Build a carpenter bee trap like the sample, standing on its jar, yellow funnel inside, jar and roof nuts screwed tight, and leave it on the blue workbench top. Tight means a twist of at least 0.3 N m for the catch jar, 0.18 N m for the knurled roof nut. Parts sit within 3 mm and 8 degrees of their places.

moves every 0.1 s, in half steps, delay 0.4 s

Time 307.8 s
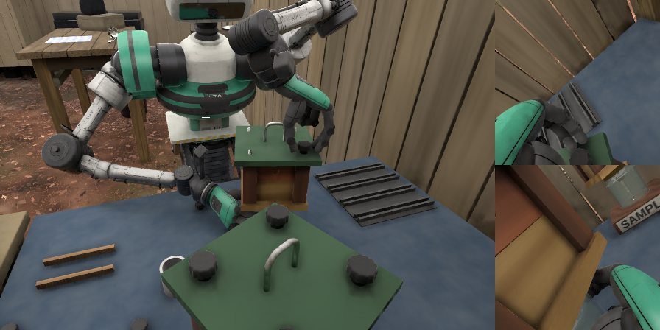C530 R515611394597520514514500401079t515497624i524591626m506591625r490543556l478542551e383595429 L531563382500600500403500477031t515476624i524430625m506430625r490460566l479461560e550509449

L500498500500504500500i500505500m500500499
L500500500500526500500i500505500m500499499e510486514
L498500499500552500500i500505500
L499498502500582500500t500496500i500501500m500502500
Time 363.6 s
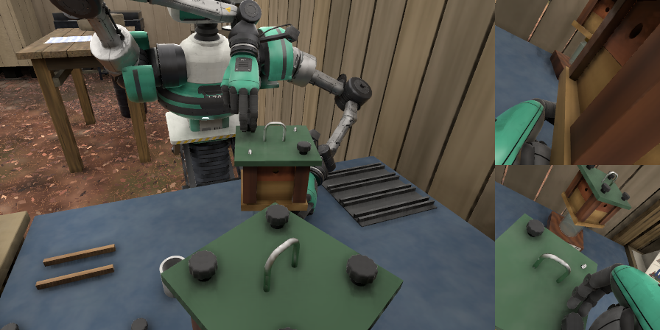C530 R504562408500600500506500400031t515523624i524570625m506569625r490540560l478540554e419498419 L519612396409530470469500595078t515501625i524408626m506408626r490457556l478458551e592578506

R501500498501396498500l501500501e469572473 L500500500
R501500498503398499500
R501500498503396499500l500499501
R501502498502392501500l500499501e541558467
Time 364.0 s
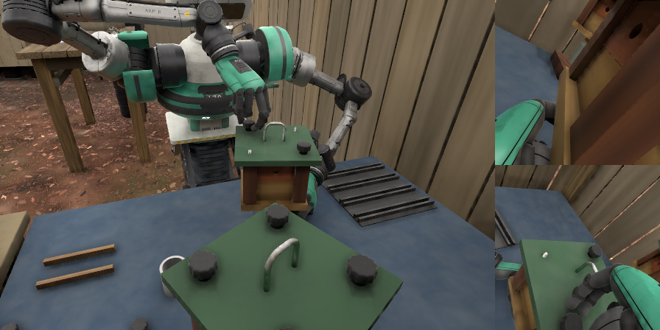C530 R504562408499600499579500439031t515524624i524569625m507570625r490540564l478540558e400511412 L519612396409530470469500595078t515501625i524408626m506408626r490457556l478458551e592578506

R502502501502388501500
R503500503504386501500
R501500503504384501500e599528481
R501500504502382501500
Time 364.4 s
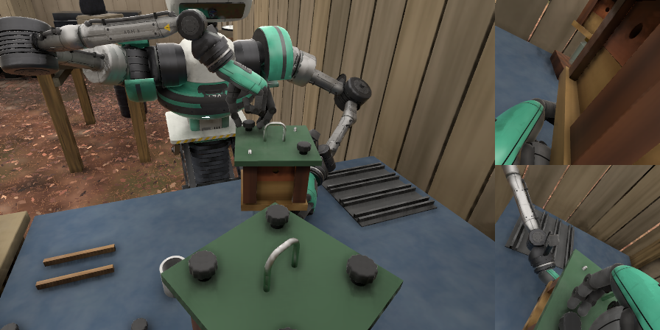C530 R504562408500600499599500511031t515524624i524569625m507570625r490540566l479540559e397526406 L519612396409530470469500595078t515501625i524408626m506408626r490457556l478458551e592578506

R501500504502392501500e601496502
R501500504501412503500
R499498504501440504500
R499500502501472503500
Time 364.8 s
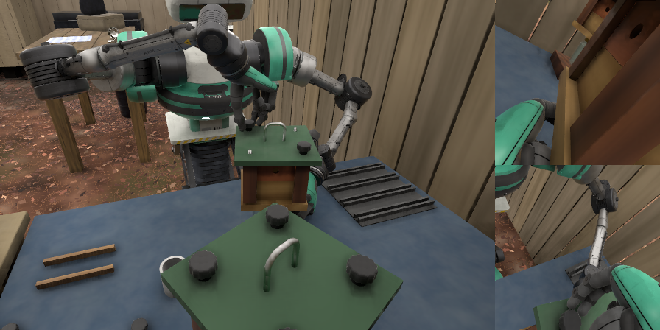C530 R504562408500600499559500581031t515524624i524569625m507570625r490540566l478539560e413534400 L519612396409530470469500595078t515501625i524409626m506408626r490457556l478458551e592578506

R500500500501492503500
hold
hold
Rt500504500i500495500m500495500
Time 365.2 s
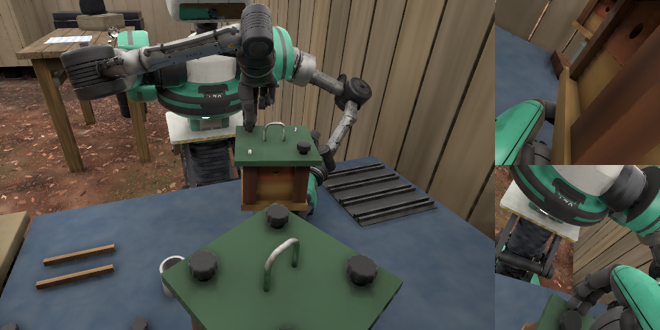C530 R504562408501600500498500600031t515524624i524569625m507570625r490540566l478539560e430534401 L519612396409530470469500595078t515501625i524408626m506408626r490457556l478458551e592578506

hold
Ri500494500m500495500
Rt500503500i499494500m500495500
Rt500499500i499499500m500495500
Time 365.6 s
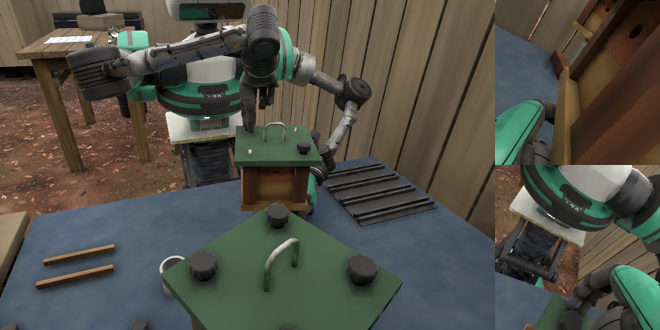C530 R504562408500600501495499600031t515524624i524569625m507570625r490540566l478539560e432534401 L519612396409530470469500595078t515501625i524408626m506408626r490457556l478458551e592578506

R498500499500504500500m500495500
R498500499500526500500t501506499i499495499m500498499e472496497
R501500498500554500500t501512498i499492498m499496498r500500497l501500498
R499500497498584499500t502518495i499489497m499493496
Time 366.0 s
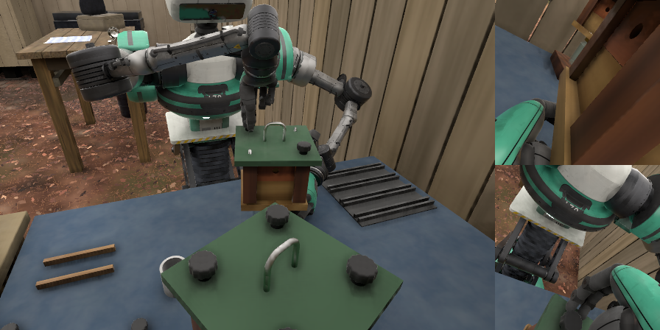C530 R504562408499600501495499600022t515527624i524564626m507564625r490540566l478539560e432534401 L519612396409530470469500595078t515501625i524408626m506408626r490457556l478458551e592578506

R499500497500606500500r500500497l501500497e399490500
R499498497501616498500t503517495i498488496m500492496r500500497l501500497
R500498500501618498500m500492497e396470520
R500498500501616498500r500500497l500500498
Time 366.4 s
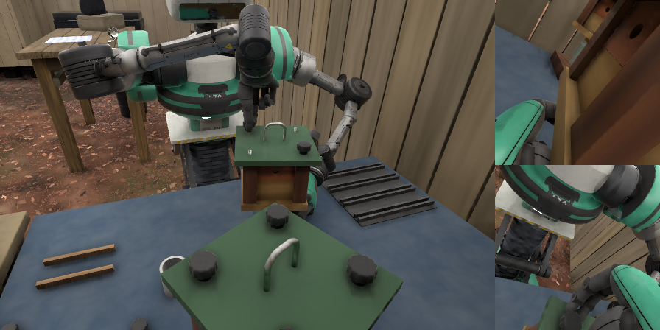C530 R504562408499600501514500599020t514528624i524563626m507562625r490540565l479539559e427534400 L519612396409530470469500595078t515501625i524408626m506408626r490457556l478458551e592578506

R500498500501614498500r500500497l500500498e429446535
R500498500501608498500
R499498502501604498500i498489497r500501497l500501498
R499498502501602498500e499424540
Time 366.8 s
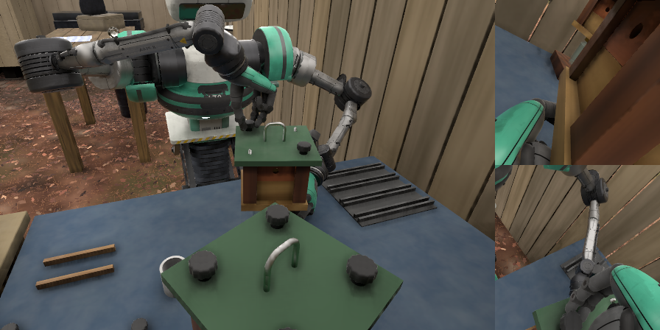C530 R504562408499600500581501558018t514529624i524563626m506561625r490540561l479539555e406530402 L519612396409530470469500595078t515501625i524409626m506408626r490457556l478458551e592578506

R499498502498602499500
R499498502499604502500t505517495r500501499l500501499
R499498502499610502500e573420539
R499500502499616502500
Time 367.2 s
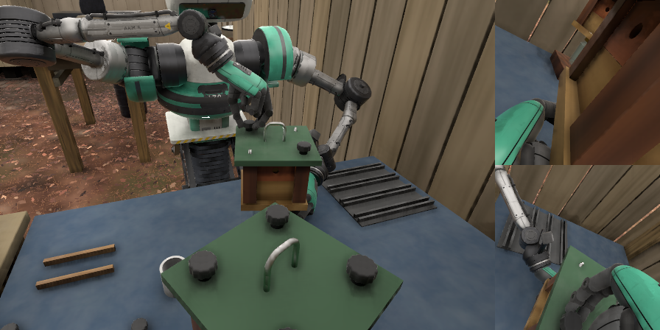C530 R504562408500600501598501482018t513528624i524562626m507561625r490540558l479539553e396518409 L519612396409530471469500595078t515501625i524409626m506408626r490457556l478458551e592578506

R499500502497618501500r499501499l500501499e607436544
R501500503499618502500e614464530
R501500503499618502500e613490517
R501500503501618503500
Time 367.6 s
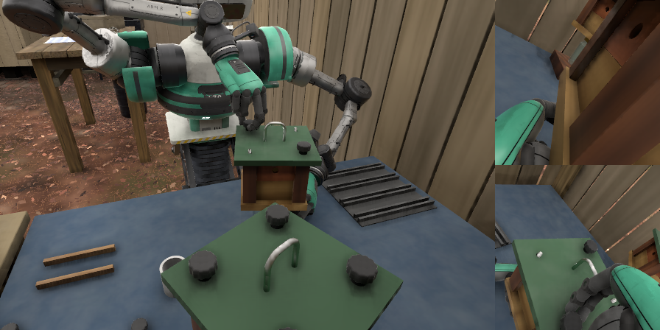C530 R504562408500600501558501418018t514528624i524562626m507561625r490541557l478541552e404502417 L519612396409530471469500595078t515502625i524409626m506409626r490457556l478458551e592578506

R501500503501618503500
R501500503501610503500e583512517
R501500503501590503500
R501500503501562503500e536528487
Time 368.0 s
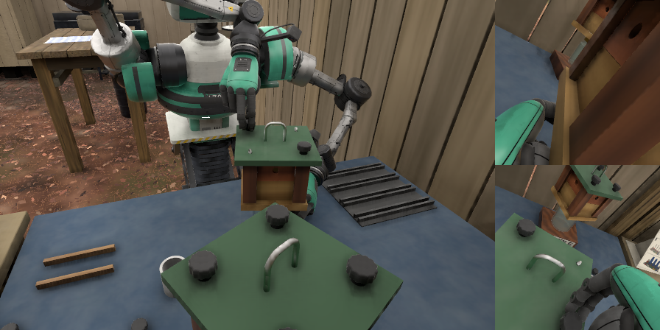C530 R504562408501600500475500403018t514528624i524562626m506561625r490542556l478542551e426494423 L519612396409530471469500595078t515502625i524409626m506409626r490457556l478458551e592578506

R499500502502530501500
R500500500502510501500t505518495i498489496m499494498r500501500
hold
hold
